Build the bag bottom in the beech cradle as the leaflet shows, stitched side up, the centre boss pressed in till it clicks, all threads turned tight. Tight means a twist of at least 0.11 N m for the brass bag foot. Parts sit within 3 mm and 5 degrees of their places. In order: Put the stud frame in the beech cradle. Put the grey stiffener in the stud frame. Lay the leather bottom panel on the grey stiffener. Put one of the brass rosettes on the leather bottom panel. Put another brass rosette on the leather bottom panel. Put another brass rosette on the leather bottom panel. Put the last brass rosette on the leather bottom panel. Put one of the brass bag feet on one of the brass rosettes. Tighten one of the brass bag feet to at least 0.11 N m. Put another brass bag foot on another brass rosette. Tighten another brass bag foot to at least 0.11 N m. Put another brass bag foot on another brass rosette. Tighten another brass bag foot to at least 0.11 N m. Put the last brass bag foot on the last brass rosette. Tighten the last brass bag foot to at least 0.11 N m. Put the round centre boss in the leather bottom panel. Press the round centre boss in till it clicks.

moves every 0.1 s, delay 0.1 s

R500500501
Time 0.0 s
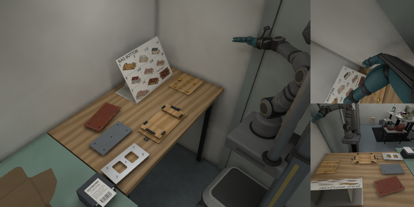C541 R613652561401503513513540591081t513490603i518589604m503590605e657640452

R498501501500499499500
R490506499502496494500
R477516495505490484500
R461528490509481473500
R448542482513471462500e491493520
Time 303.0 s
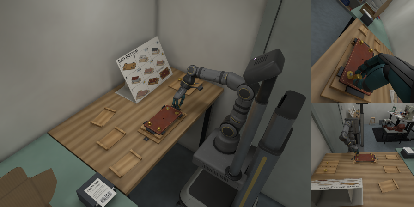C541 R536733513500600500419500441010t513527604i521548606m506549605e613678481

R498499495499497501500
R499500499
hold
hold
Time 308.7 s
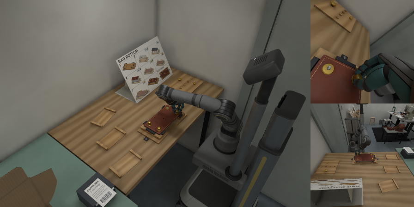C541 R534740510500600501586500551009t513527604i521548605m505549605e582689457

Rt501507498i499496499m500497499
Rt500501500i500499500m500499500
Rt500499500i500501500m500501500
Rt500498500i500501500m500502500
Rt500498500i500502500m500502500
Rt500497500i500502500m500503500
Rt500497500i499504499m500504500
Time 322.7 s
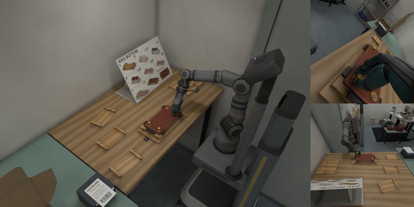C541 R534740510501600500432501427009t512528604i521548605m505551605e611678491

R500498500501573501500
R500498500501573501500
R500498500501573501500
R499499501501573501500
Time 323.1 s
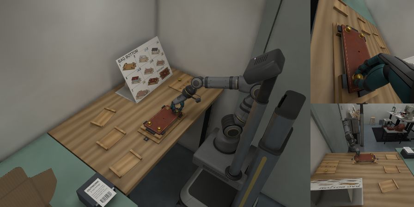C541 R534740509502600499401501490009t511528604i521548605m505551605e630681485

R499500501501573501500
R499500501501573500500
R499500501501573500500
R499500501501573500500
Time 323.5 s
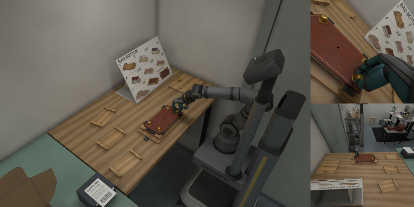C541 R534740509501600499432501573009t511528604i521548605m505550605e627683466

R500500501501573501500
R500500501501571501500
R500499501501561501500t504512496i497492497m500493497
R500499501500548501500e462492533
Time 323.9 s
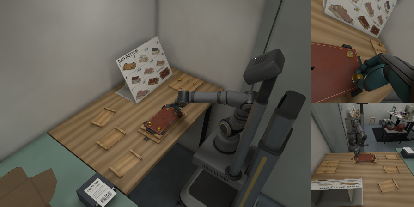C541 R534740510501600500507500600009t512528604i521548605m505550605e611681461

R500499501500538500500e471494537
R500498501500534501500e474497529
R500497501500537501500t503509497i498494498m500496498e468505499
R500498500500546501500
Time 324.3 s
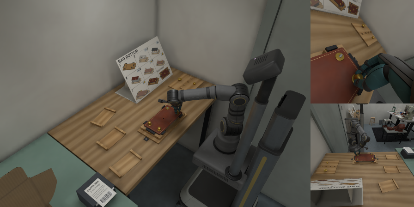C541 R534740510500600500550500586009t512527604i520548605m505550605e600679472

R500501500500549500500i499494498
R499503501499537499500
R499502501499520499500t502510497i499492497m500495498
Rt502512496i498492497
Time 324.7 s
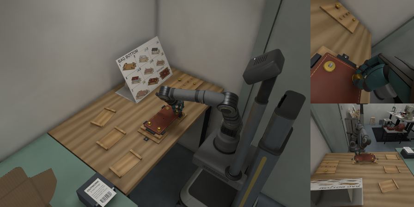C541 R534740509500600500584500553010t513527604i521549606m505550605e586684464

Rt503513496i498491497m500494497
hold
Rt503512496i498492497
R501499502500499500500t501506499i499496499m500497499
R501499502500497500500t499500500i499500500m500501500
R501499501500492500500t500499500i500501500
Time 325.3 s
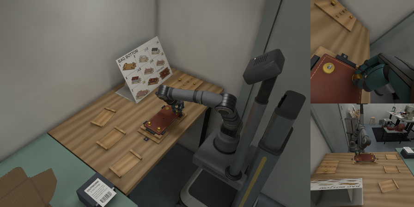C541 R534740509500600500586500551009t513527604i521548606m505550605e584686463

R500499501500485500500t500499500i500502500m500502500
R501499501500476500500t501499500i500503500m500502500
R501498501500468500500t500497500i500504500m500504500
R501499501500463500500
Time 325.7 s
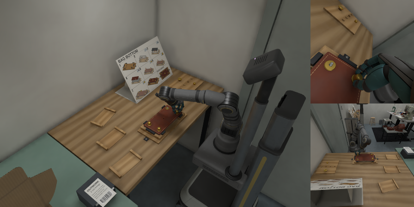C541 R534740510500600500578500563014t513525605i521551606m505552605e588684464

R500502501499457500500t500497499e539490508
R499503501499452500500t500499500i500502500
R499501500500446500500t500501500i499502500
R500498500500439500500
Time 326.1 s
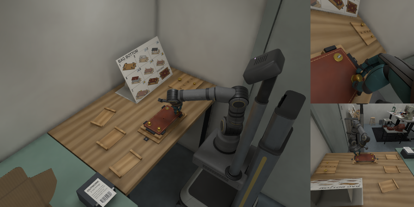C541 R534741510500600499542500591020t513522604i521554606m505555605e600680467

R501498500500434501500
R501498501500431501500
R500498501500430501500
R500498501501429501500
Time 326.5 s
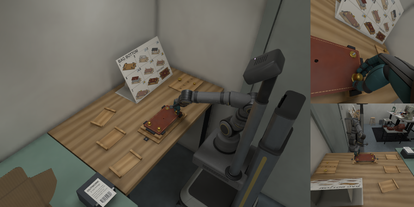C541 R534740510501600499482501598020t513523604i520555606m505555605e617682460

R500499502501429501500
R500500502501429501500
R500501503500430501500
R500501503500430500500e499495555
